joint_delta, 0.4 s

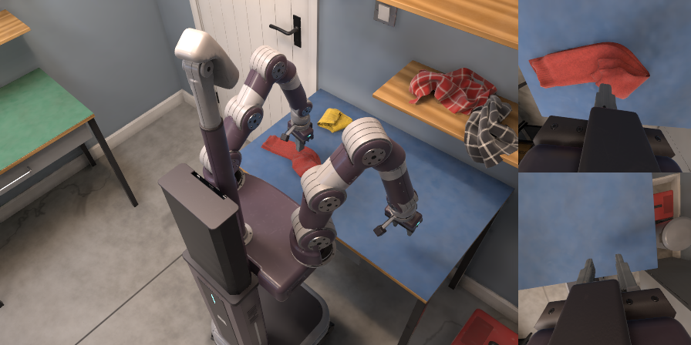R joints 34 9 14 138 -113 -10 81, 328 -324 913, 31 -1 -95, -1 -100 0, 40. L joints -3 45 -14 128 -10 20 4, 419 182 845, 2 6 -100, -15 -99 -6, 0. Torso joints 657. Base. Camera -427 -601 2066, 41 51 -76, 71 -70 -9

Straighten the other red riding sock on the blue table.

R500502494503495500505500 L499501498496602514391500 T499 B500500500
